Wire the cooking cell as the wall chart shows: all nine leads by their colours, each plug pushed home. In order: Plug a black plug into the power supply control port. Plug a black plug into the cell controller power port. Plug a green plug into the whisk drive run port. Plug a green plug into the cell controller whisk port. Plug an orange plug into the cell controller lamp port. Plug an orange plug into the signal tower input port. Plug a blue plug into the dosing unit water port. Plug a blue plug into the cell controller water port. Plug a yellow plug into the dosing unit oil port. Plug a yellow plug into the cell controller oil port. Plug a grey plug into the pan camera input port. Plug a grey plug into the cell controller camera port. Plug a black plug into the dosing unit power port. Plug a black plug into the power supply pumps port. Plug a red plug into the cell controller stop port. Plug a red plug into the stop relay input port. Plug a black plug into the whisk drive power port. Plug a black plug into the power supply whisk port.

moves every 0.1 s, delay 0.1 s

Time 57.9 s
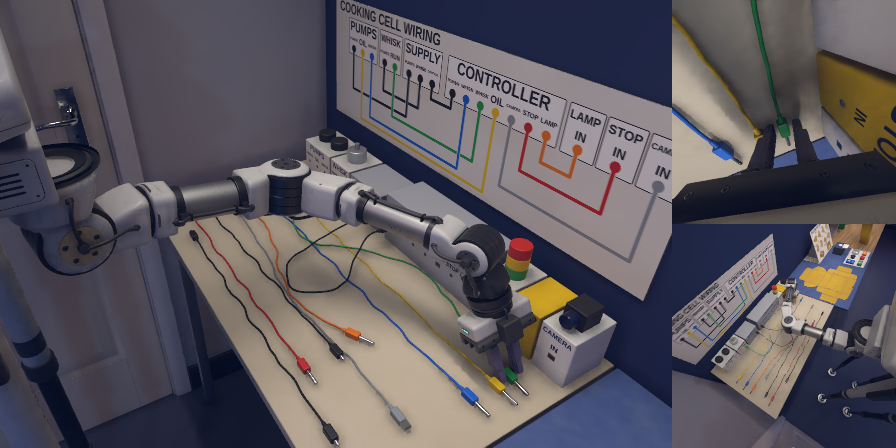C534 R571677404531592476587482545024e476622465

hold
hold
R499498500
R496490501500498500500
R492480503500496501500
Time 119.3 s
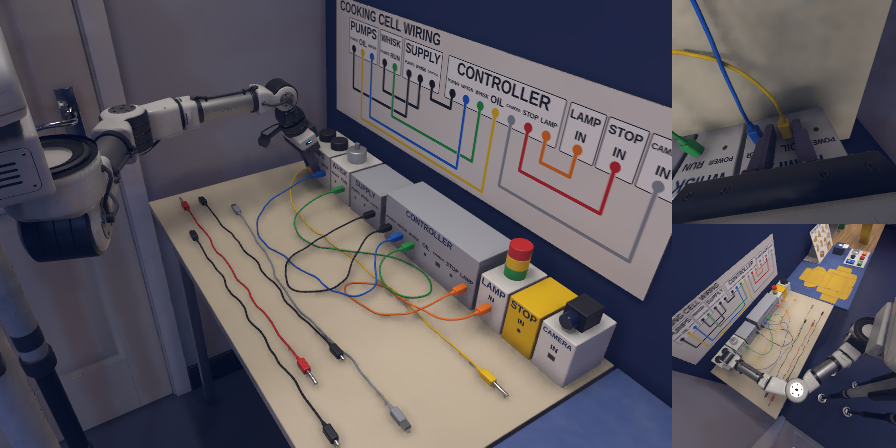C534 R483668569531593519447500585024e394612503

R497488496
R494477490500501500500e487486499
R495466480500504500500e483480498
R499463470500508500500e482480497
R508471459500512500500e486485497
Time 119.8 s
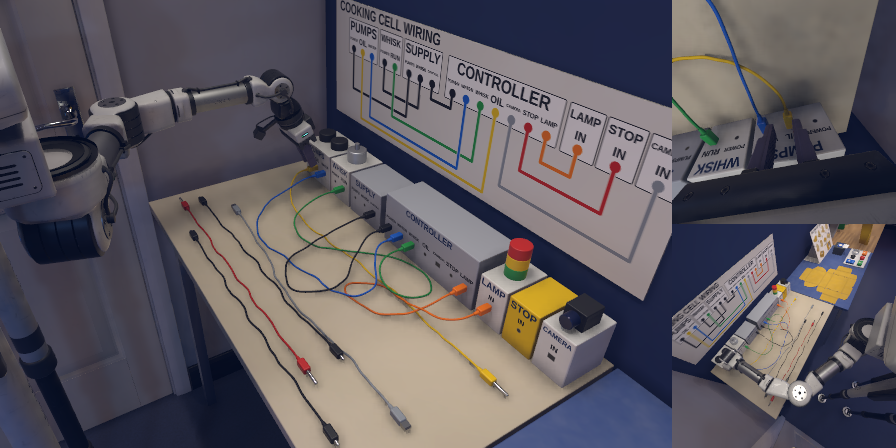C534 R482658563532593518451500587024e387605502

R517485452499514501500e493493498
R524494449499515501500e502496500
R527498449499516500500e506498501
R527501449499516500500
R527500449499515500500
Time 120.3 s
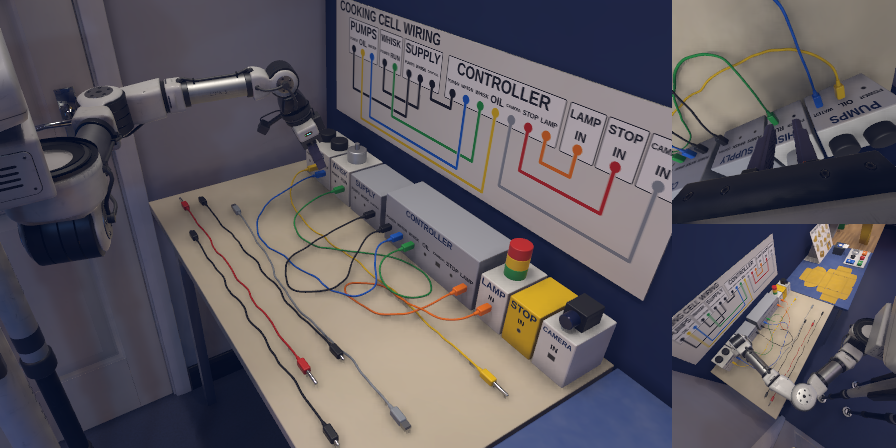C534 R492651538535593510475500597024e388602502

R526501449500515500500e513501502
R526500449500515500500e516498502
R527500449500515500500e519498502
R527500450499515500500e523501502
R526501450499515500500e524501501
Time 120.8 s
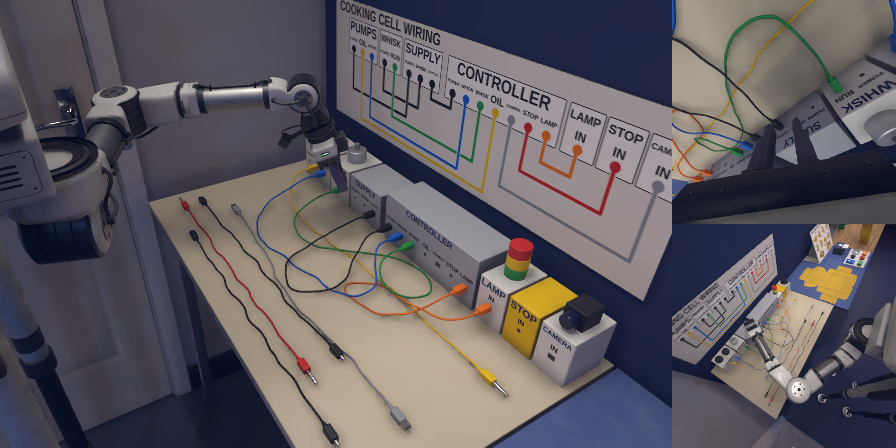C534 R506651512536593500501499600024e397602503

R526500450500515500500e526502501
R526500449500515500500e531501500
R526499449500515500500e531499499
R525502449500515500500e535500497
R526500450500515500500e535501496
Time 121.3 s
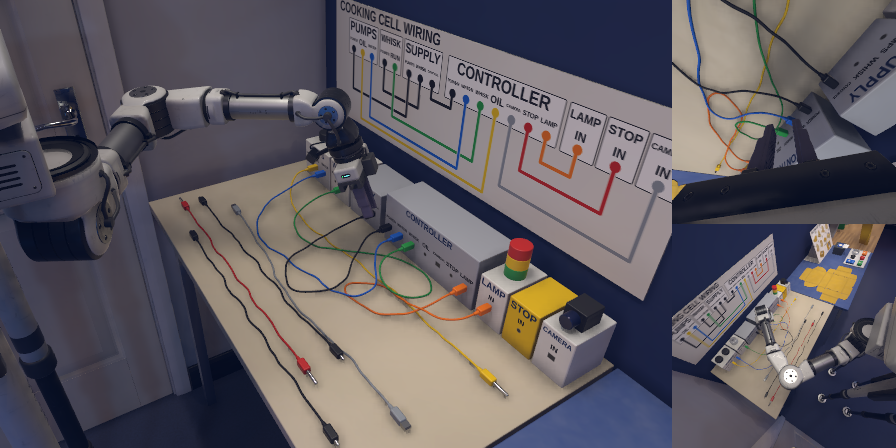C534 R519652485535593490528499596024e412602503

R526500450500515500500e537500494
R526499450500515500500e538499492
R526500450500515500500e539501490
R526500450500515500500e542502487
R525500449500515500500e541501485
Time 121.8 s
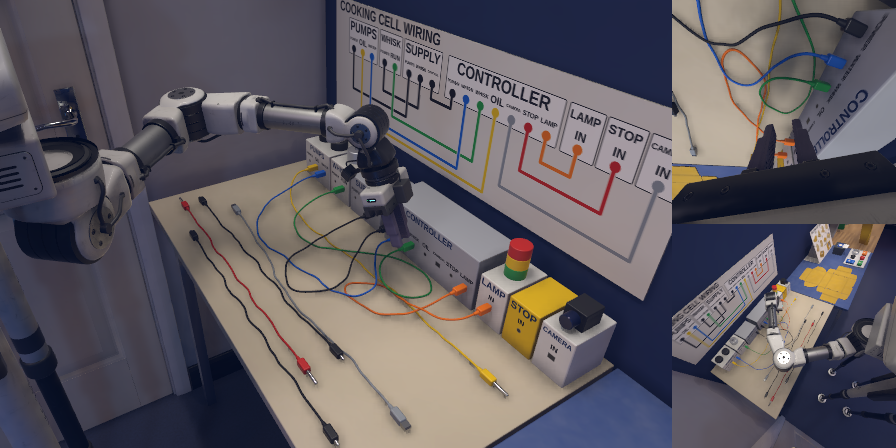C534 R533652459531593482553499585024e433603498

R525499450500514500500e540501483
R525499450499514500500e541502480
R526500450499515500500e541502477
R526502450500515500500e542502473
R525504450500515499500e539503472
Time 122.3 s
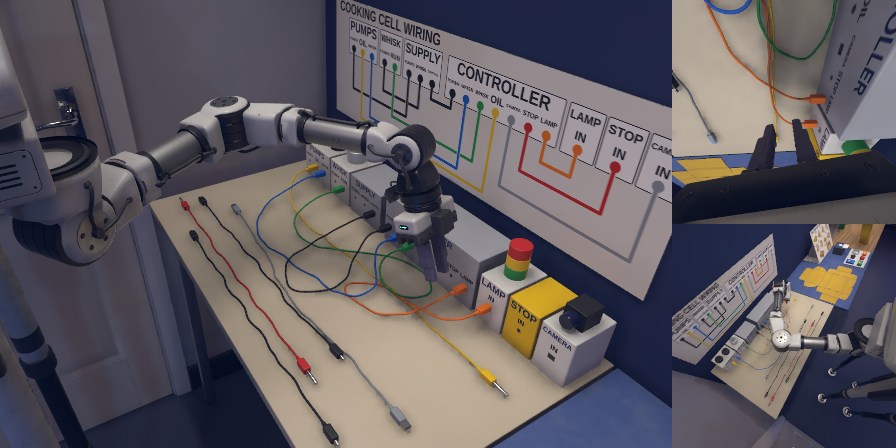C534 R547652433524594474574500568024e455603487

R524510451500515499500
R523517455500514499500
R518522464500512500500
R513521473500509500500e521510478
R508515483500505500500
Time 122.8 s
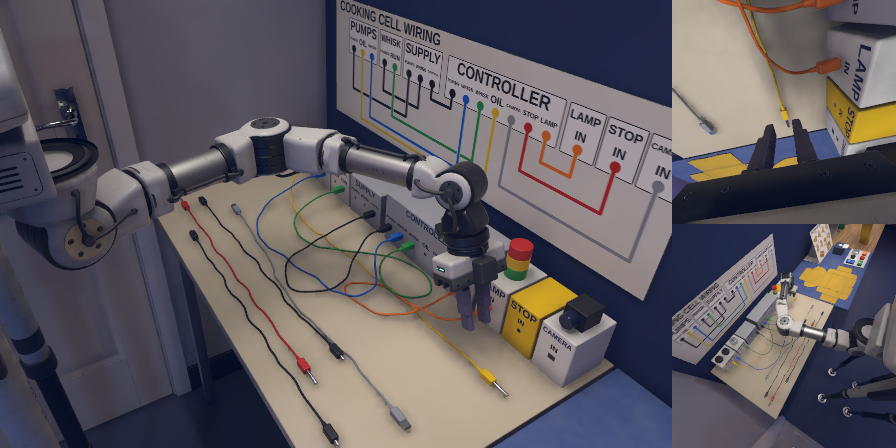C534 R558659410517594469588500548024e471609472

R505509490500502499500
R503505496
hold
hold
hold
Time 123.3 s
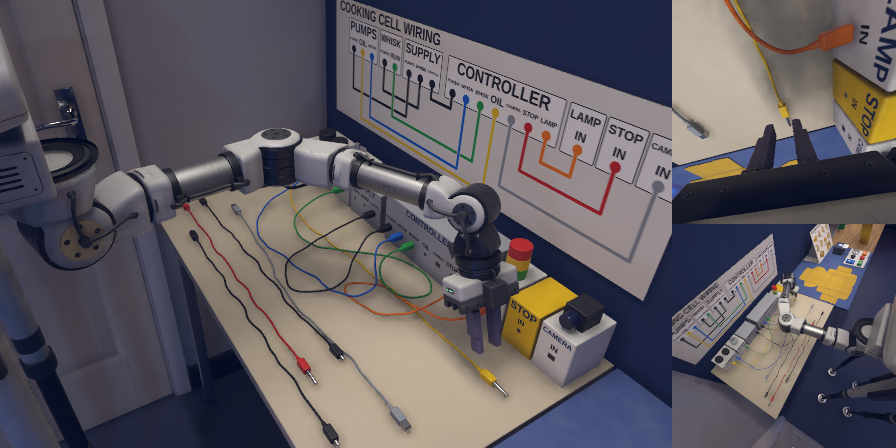C534 R560663406517593469589499545024e473610470

R500500500
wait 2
R501508498500498500500
R502516496500496500500
R503523495500494500500
R503525494500494500500e504508495
R503522494500496500500
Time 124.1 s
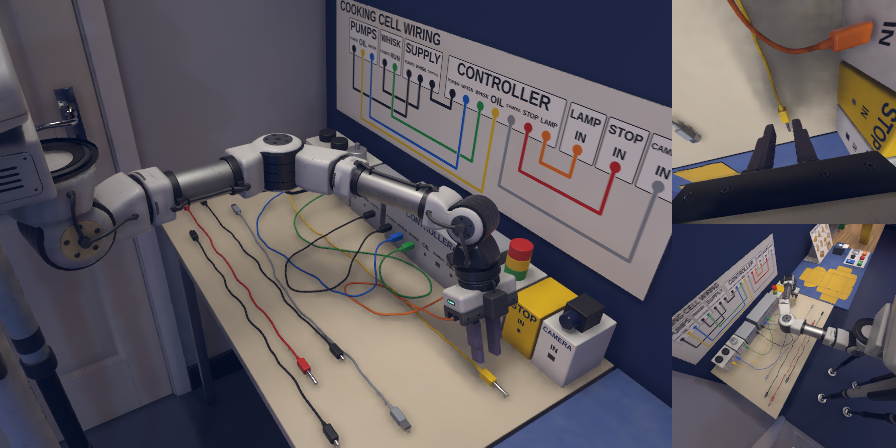C534 R561670405518593470586499550024e473614469

R503518495
R503513497
R502508498
hold
R500501499
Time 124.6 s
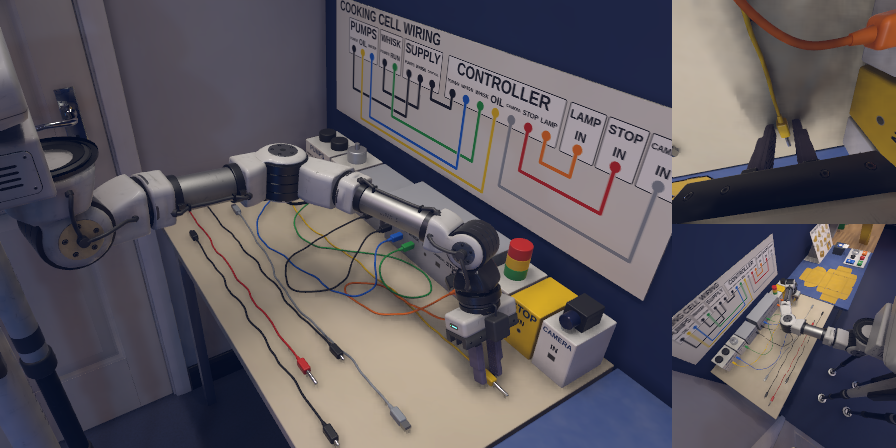C534 R562677403519593470585499552024e474617467

R500500500500500500476
hold
hold
hold
hold
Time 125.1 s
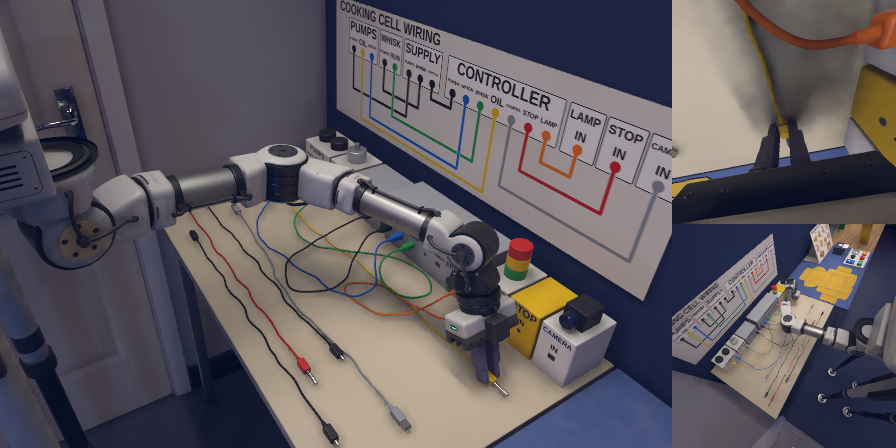C534 R562677403519593470585499552013e474617467

hold
R500498500
R498490502500498500500
R496480505500495500500
R493471509500489500500e491481513
R491467512500483500500e488476516
R488470517500481500500e485478518
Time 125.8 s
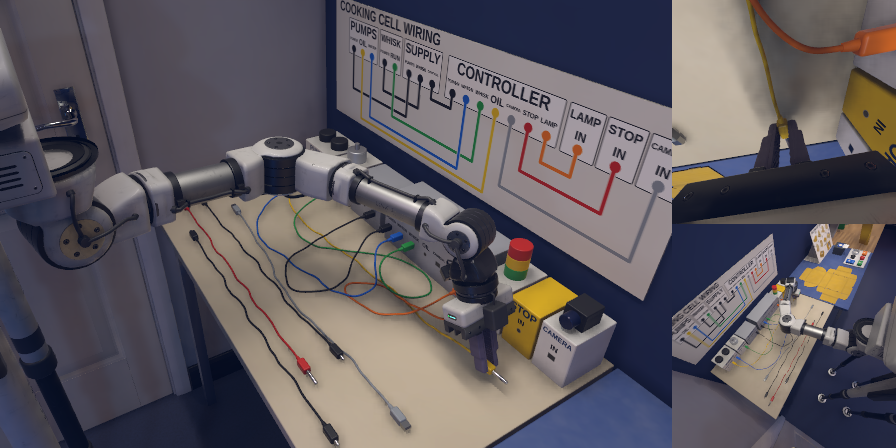C534 R560668405523593472579499562013e471610472

R485475522500480501500e481481520
R482483526500480501500e479485521
R479491528500480501500e476489522
R479495530500480500500e474489522
R478499531500480500500
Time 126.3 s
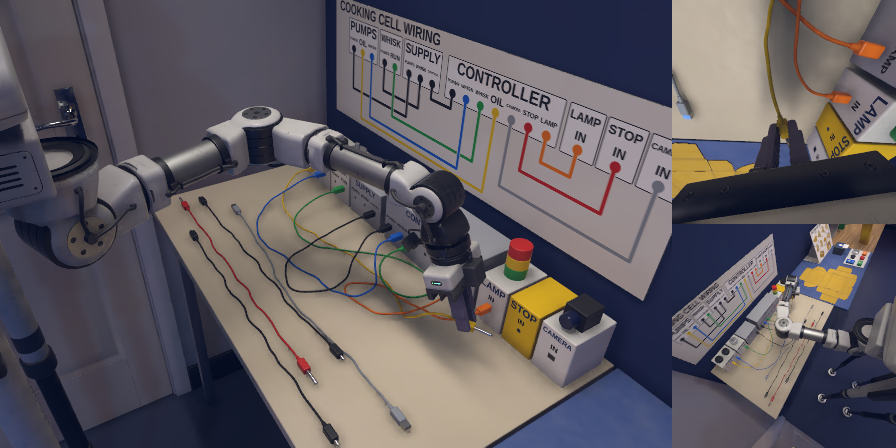C534 R551658418530593482552500586013e460602483

R478500531500480501500
R477501530500480501500
R478501530500481500500e475492515
R478500530500481500500
R478500531500480500500
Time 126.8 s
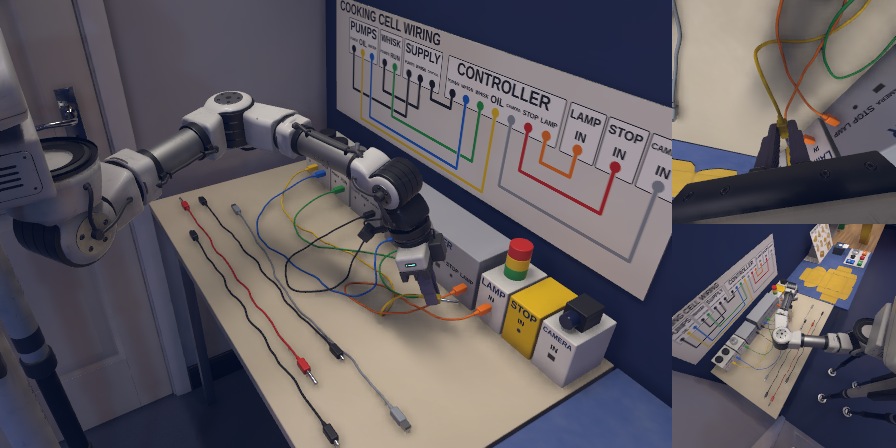C534 R539658434535593493518500598013e446599492

R478500531500480501500
R479500531500480501500e475493511
R480501531500480500500e477494509
R484504532501480500500e479495508
R489508534500480500500e485500505
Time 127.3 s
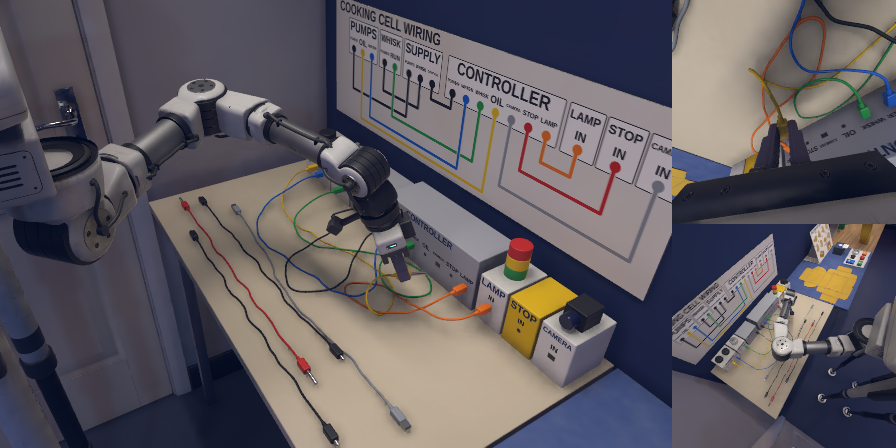C534 R528659450535594505482501598013e433597497

R497512534500480500500
R504514533500481500500
R508514527500484500500
R509512520500488500500
R508509514501493500500
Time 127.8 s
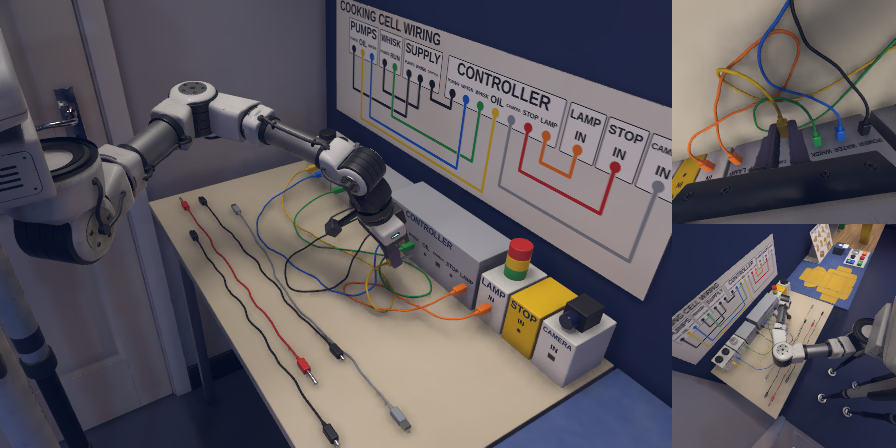C534 R529665466531594516451501587013e432600498

R506507510
R503504506
hold
hold
hold
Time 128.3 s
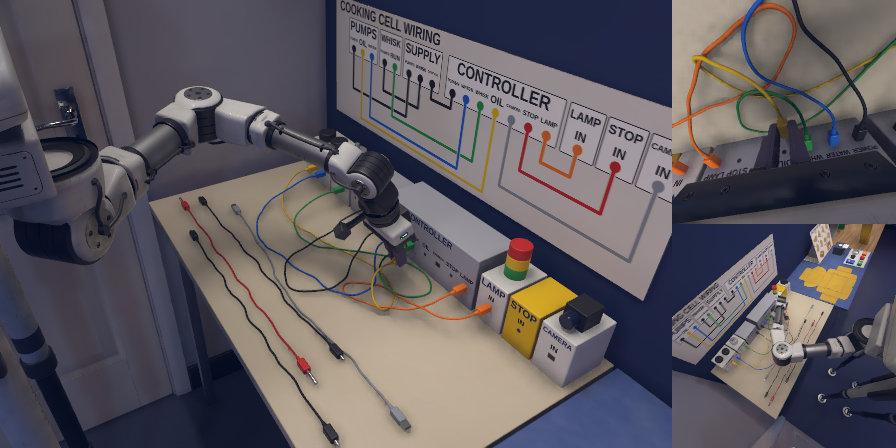C534 R531668469530594518448501585013e433601498

hold
R505500497e505497498
R509500495
R510500497
R509501501
R507500503
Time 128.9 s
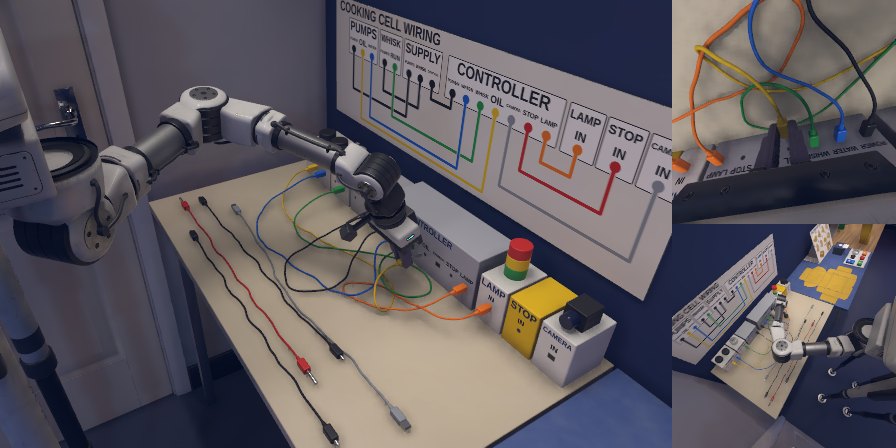C534 R534668469530594518448501585013e437601496

R507500503
R508500504500500499500
R510501506501500498500
R511500508
R511500508
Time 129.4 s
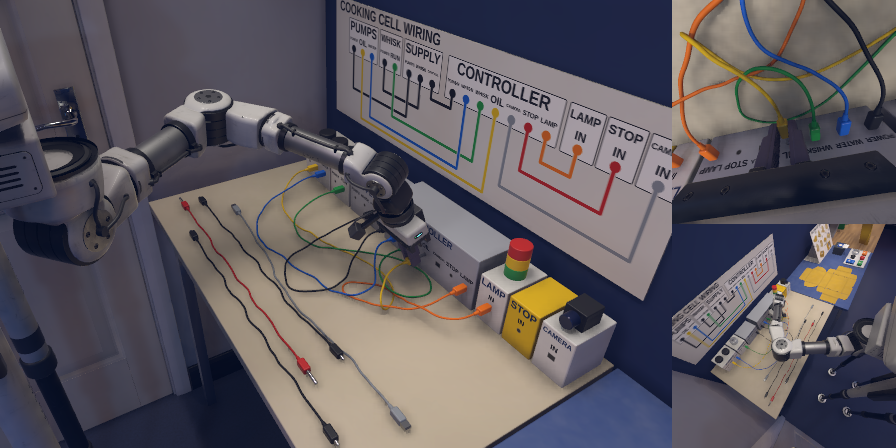C534 R539668471531593518448501585013e439602496

R512500508e506497497
R511500507e506497497
R511500507
R509500506
R507500505
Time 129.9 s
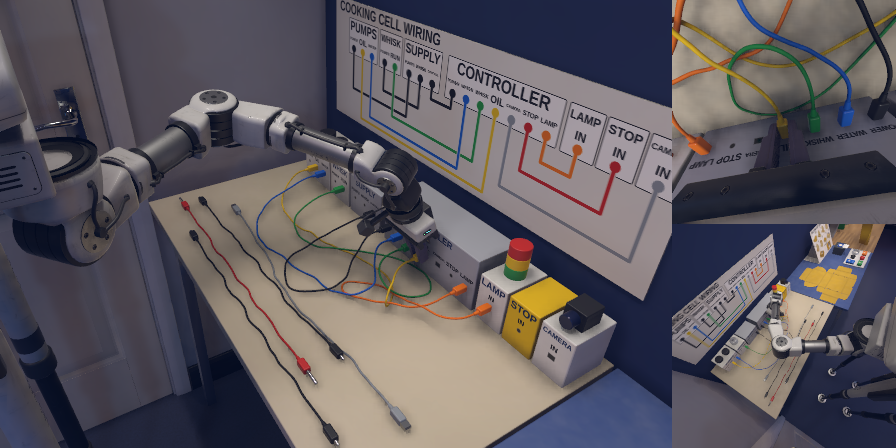C534 R542668473530594518448501585013e442602494

hold
hold
R503500503
R500500501501500498514
R499500500501500498511
hold
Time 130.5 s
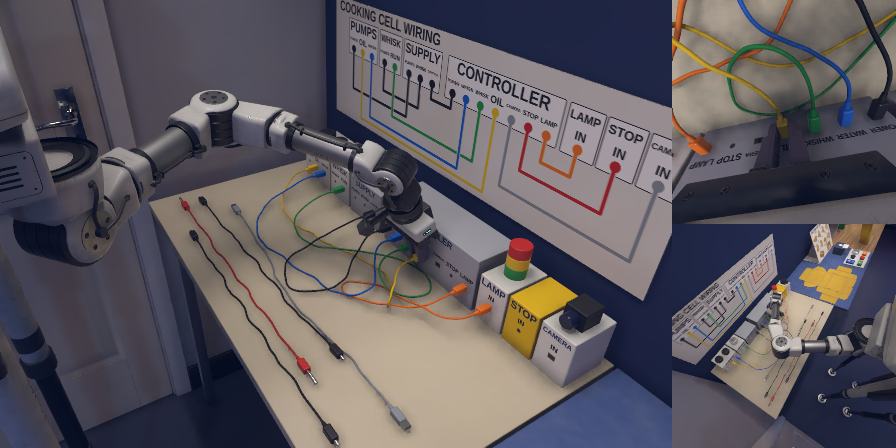C534 R542668473531593518448501585013e441602495

hold
R500500501500500500500
hold
R499498499
R496489495
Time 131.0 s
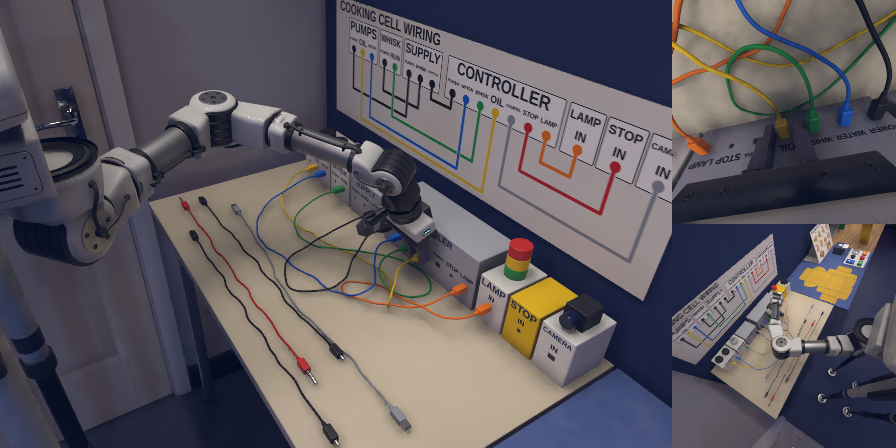C534 R542668473531593518448501585024e441602495

R492479491500501500500
R488471484500506500500e492484502
R487470479500511500500e490481502
R488475474500515500500
R490482470500518501500
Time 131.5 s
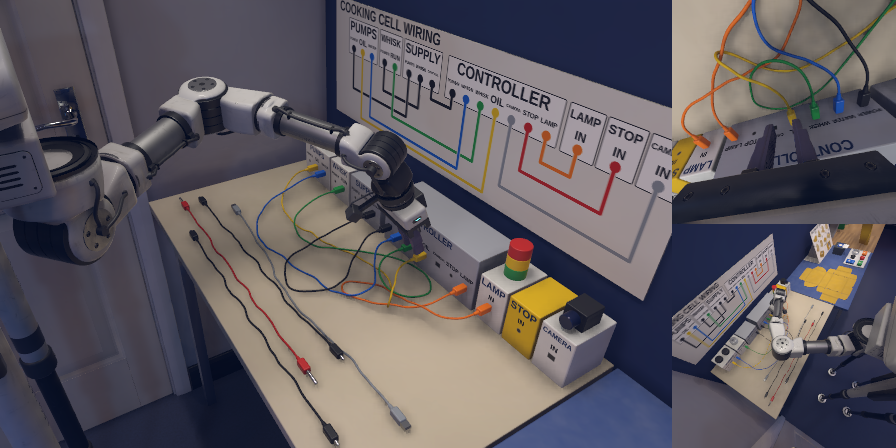C534 R536655464534593514460501592024e436595496

R492489466500519501500
R493494464500519501500
R494499463499519500500e503500499
R494500463499520500500
R494500463500520500500
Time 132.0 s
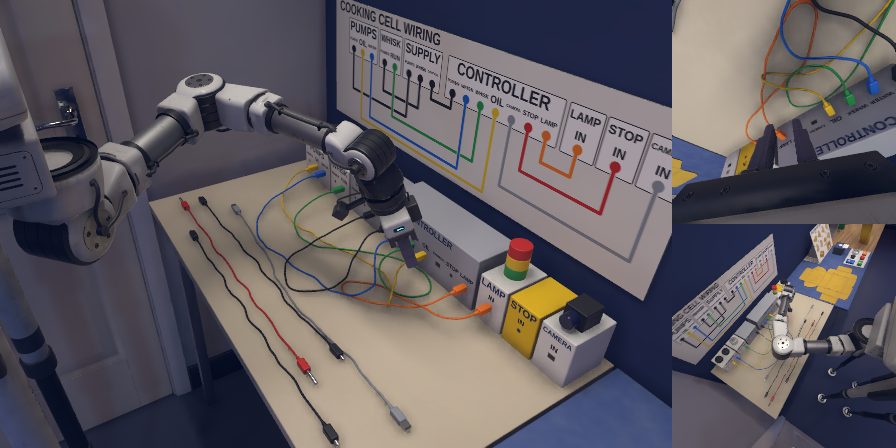C534 R532651445536593502494501600024e437594495

R494500463500519501500
R494501463500519501500
R494501463500519500500
R494500463500519500500e513503494
R494500463500519500500e514501493
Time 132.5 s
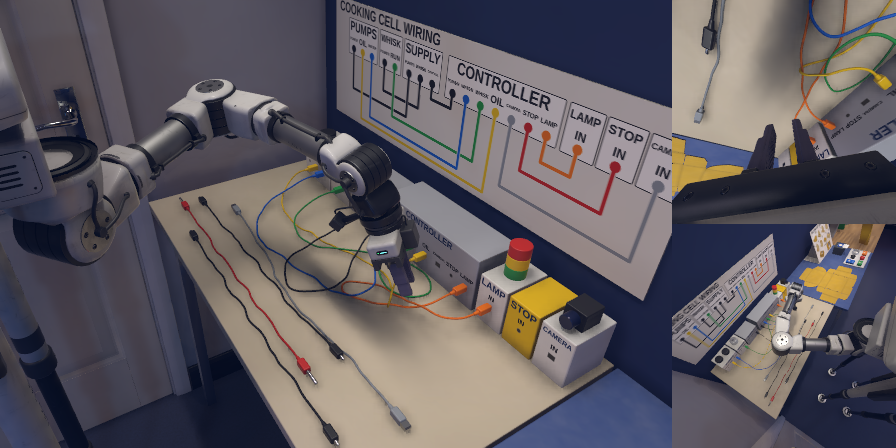C534 R529651426535593490528500596024e443596493

R494500463500520500500e515502492
R493500463499520500500e515502491
R493501463499519501500e517503490
R493503464500519501500
R494506464500519500500
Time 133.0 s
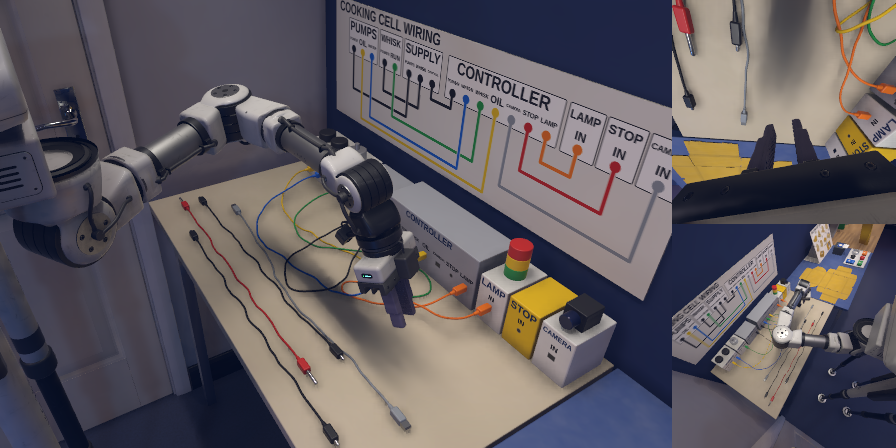C534 R526652407528593479560500580024e452598488

R494510465500519500500
R493514467500519500500
R494516469500519500500
R495516475500516500500e515510488
R496515480500513500500e512507490
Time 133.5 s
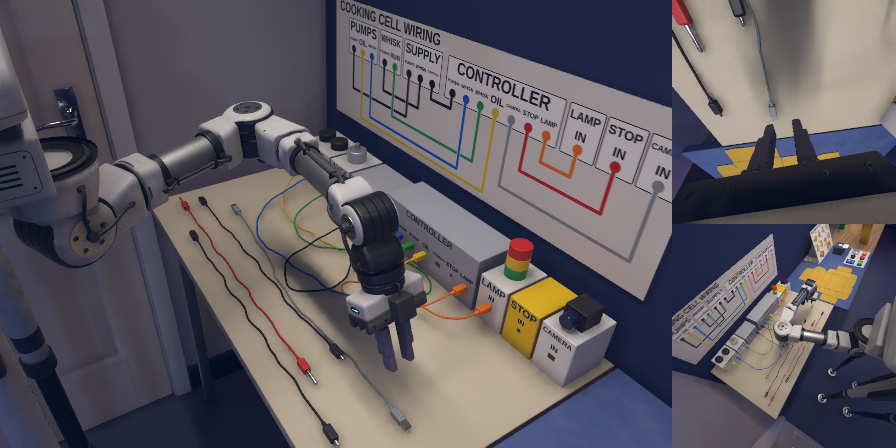C534 R523659390520594471583499556024e461604482

R497511487500507500500
R498508491
R499505495
R499502497
hold
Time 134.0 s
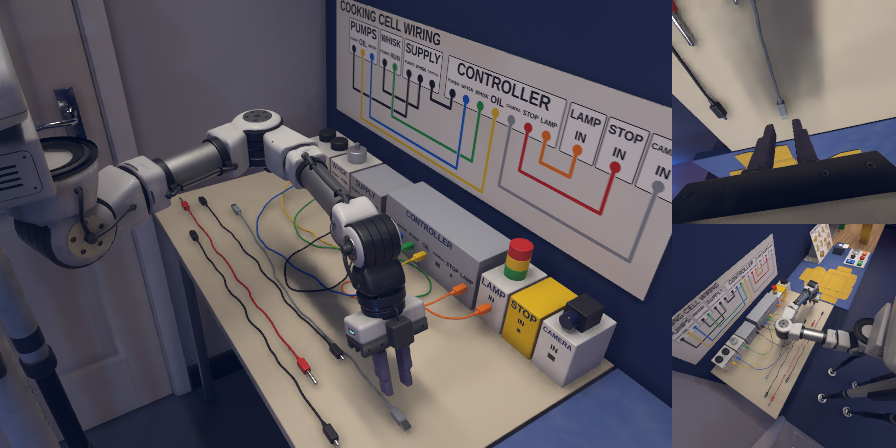C534 R522663386518594470586499551024e464605479

R500500500
hold
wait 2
R500508500
R500516500
R501523499
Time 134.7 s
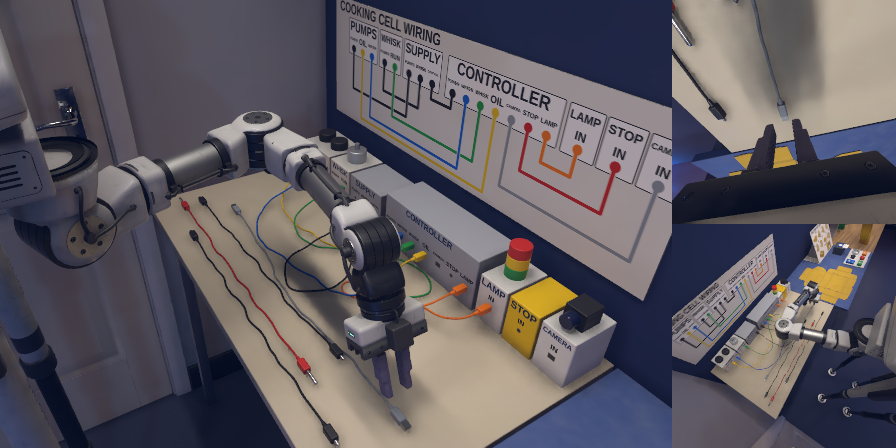C534 R522666386518594470586499551024e464607479

R501525498500499500500e502511498
R502523496e503510497
R503518496e504507496
R502512497
R501507497
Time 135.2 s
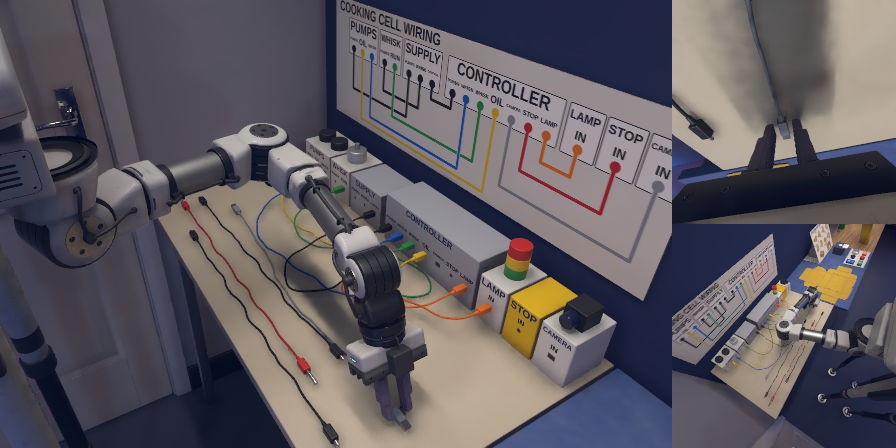C534 R523676384519594470586500552024e465612478

R501503498
hold
hold
R500500501500500500476
hold
hold
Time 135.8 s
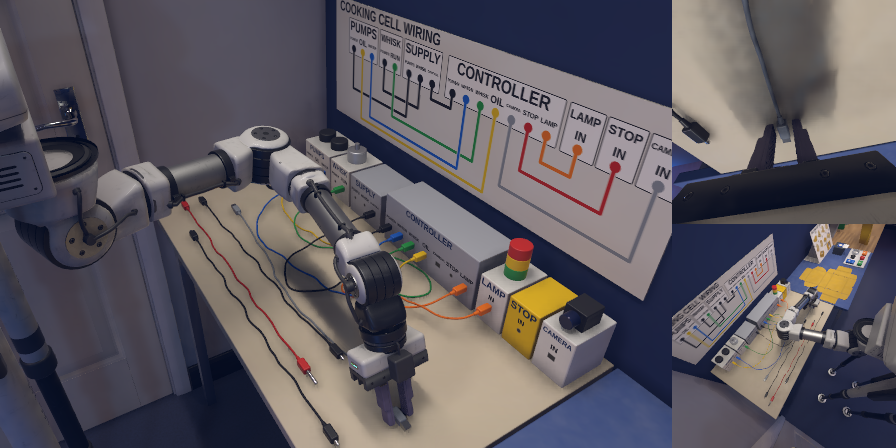C534 R523677384519594470586500552024e466613477

hold
hold
hold
R500498500
R503491500500498500500
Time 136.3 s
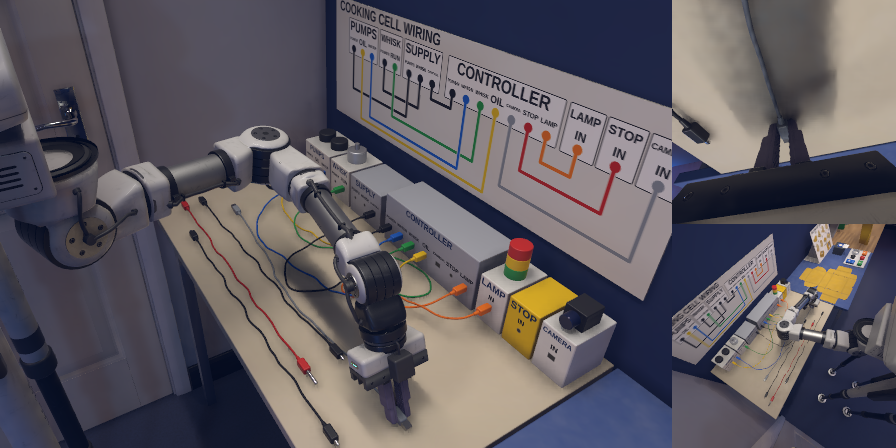C534 R523677384519594470586500552013e466613477

R506482501500495500500
R509476502500489500500
R510475502500484500500
R512475502500481500500e504481496
R515478503500480500500
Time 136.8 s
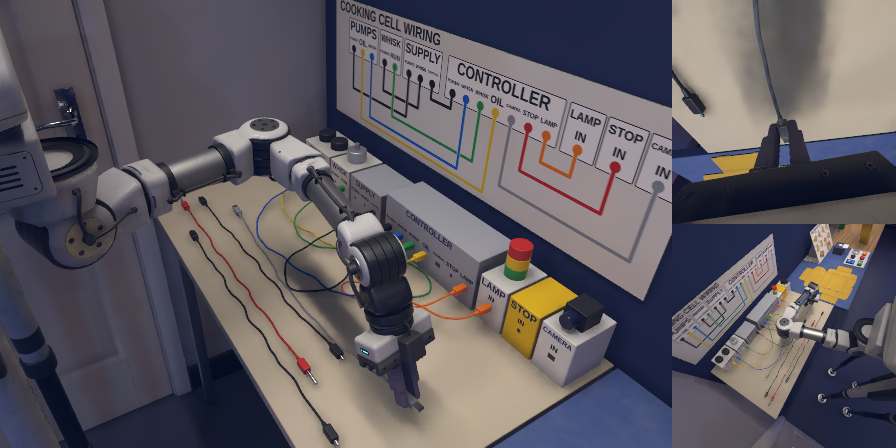C534 R528666385524594474573500569013e467606476

R519481504500480500500
R522485505500480500500
R524489506500480500500
R525493506500480499500
R526497506501480499500e511492486
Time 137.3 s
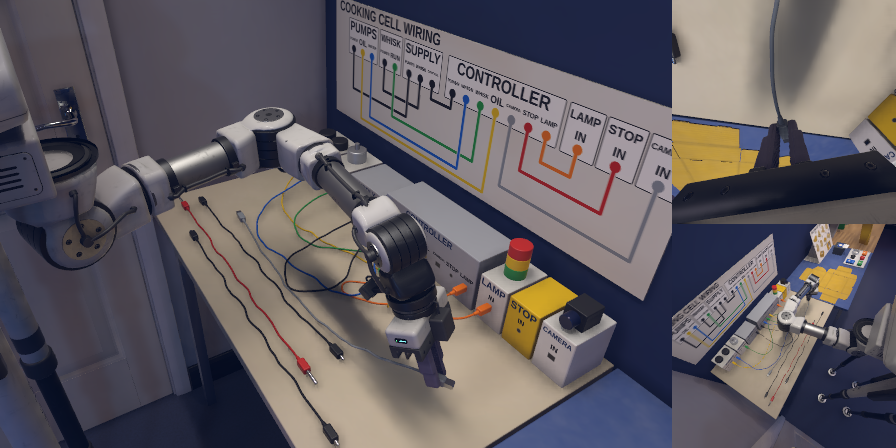C534 R539659387531594484543501590013e471601471

R527499506501480500500e512491484
R527500507500480500500
R526502508500480500500
R525504509500480499500
R525505509500480499500
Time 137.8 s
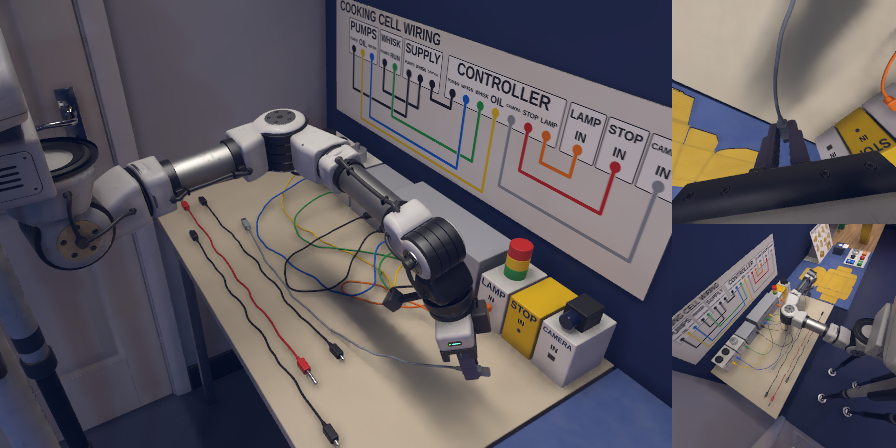C534 R553659391534594497508500600013e477600463

R525506510500480500500
R524507510500480500500e512501481
R524508511500480499500e510501483
R523507511500480499500e510502482
R523508511500480500500
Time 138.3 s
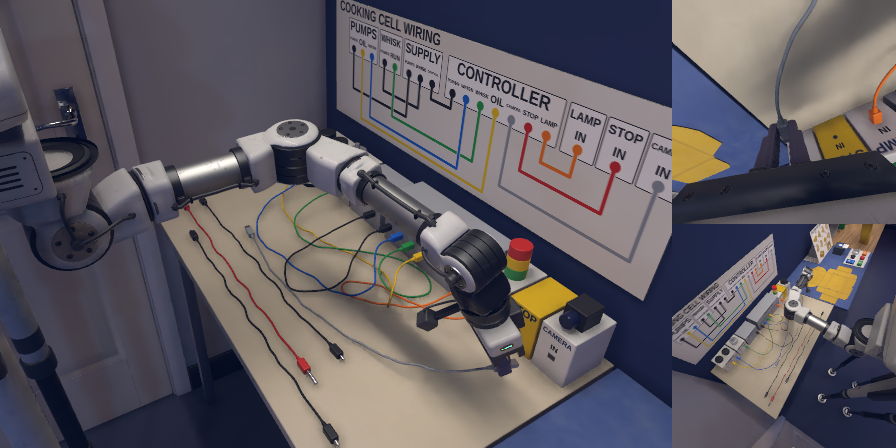C534 R565663397533594509472501596013e483601455

R522508510500481500500
R519508509500484499500
R516507508500487499500
R513505507
R510504505500497500500
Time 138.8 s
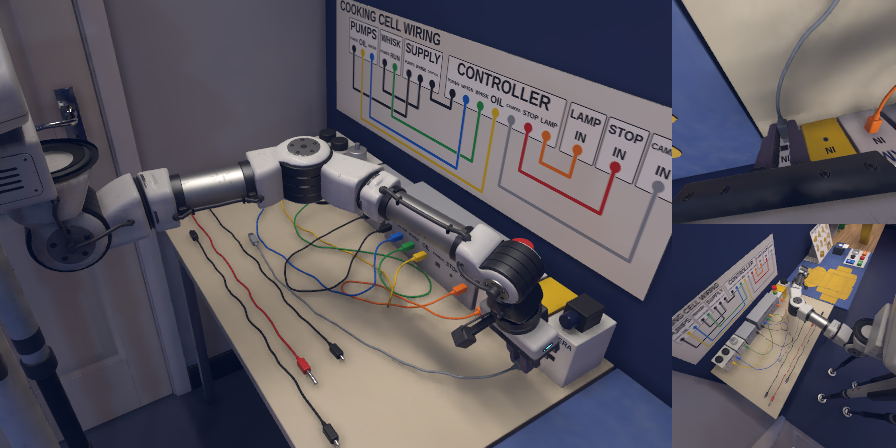C534 R575667401529594517448501586013e487605446

R506502503
R503501501
hold
hold
hold
R504500497
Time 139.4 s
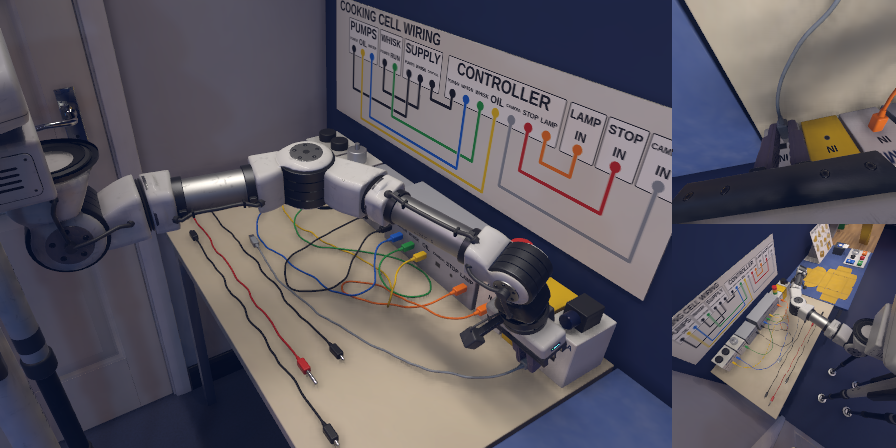C534 R576668402529594517448501585013e487605445

R509500495
R510501497
R508500501e502497493
R507500503
R507499504
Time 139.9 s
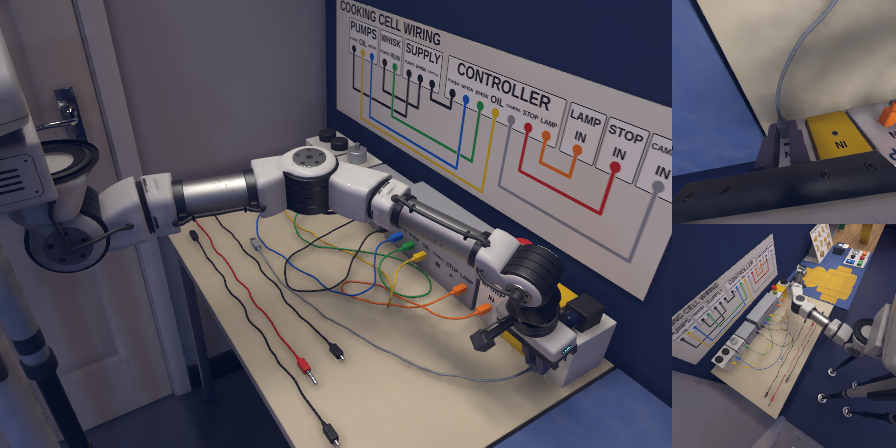C534 R581668402529594517448501585013e489605440

R508500505500500499500
R511500508501500498500
R511500508
R510500507501500498500
R508500506
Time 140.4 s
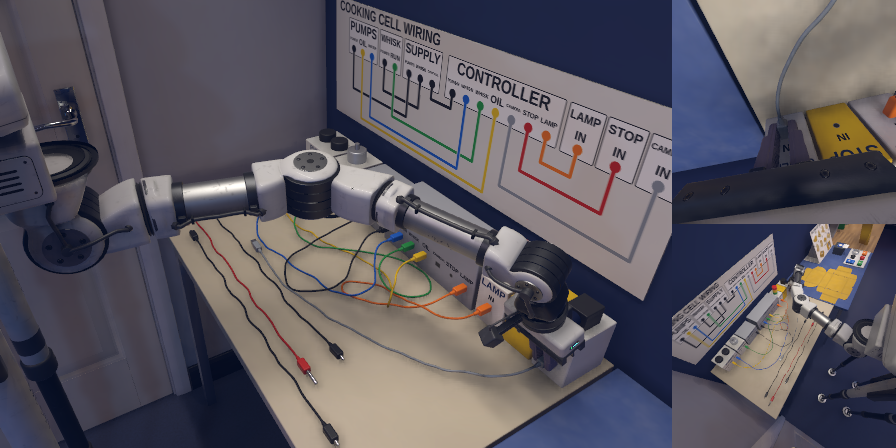C534 R584669404529594517448500585013e489606438

hold
hold
R504500503
R501500502501500498515
R500500502501500498511
hold
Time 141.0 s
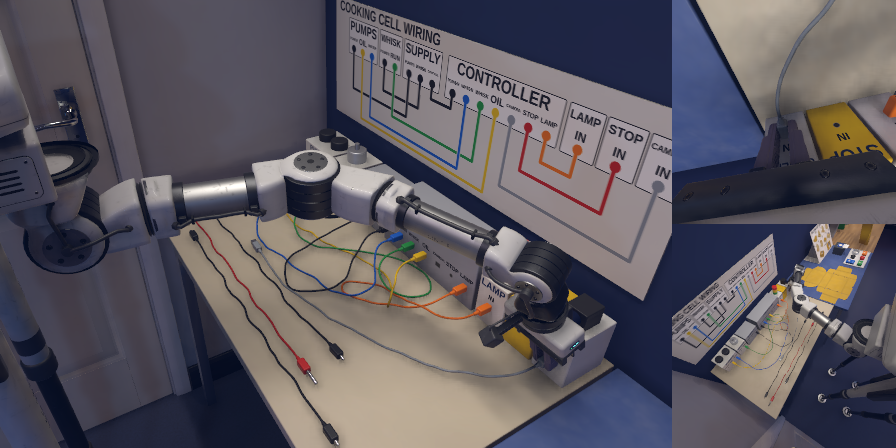C534 R584669404530594518448500585013e489606439

hold
hold
R500500500500500500500
R499498499
R495489498
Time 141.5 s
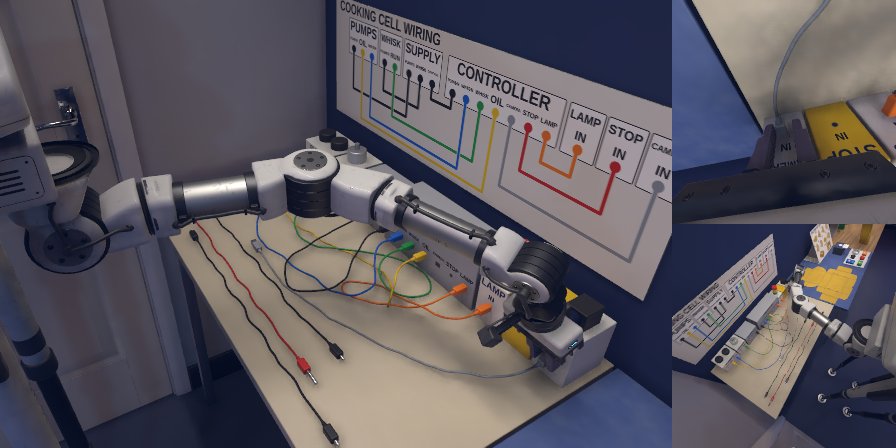C534 R584669404531594518448501585024e489606440

R488477498500499500500
R477466501500495500500
R468463507500490500500e488474524
R460471517500486500500e484475531
R454483527500483501500e480483537
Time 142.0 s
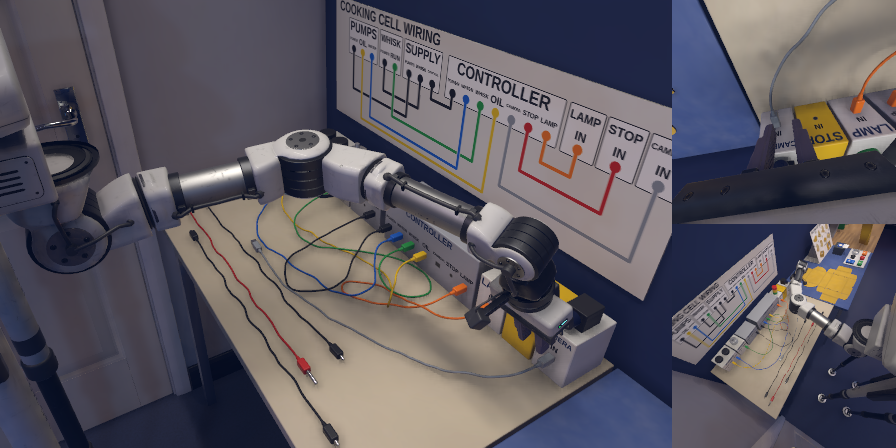C534 R573654405530593521440501580024e484596450

R452493533499482501500e477490540
R452499535500482501500e474491539
R452501536500482501500e473493537
R451501536500482501500e472496535
R451501536499482501500e469497535
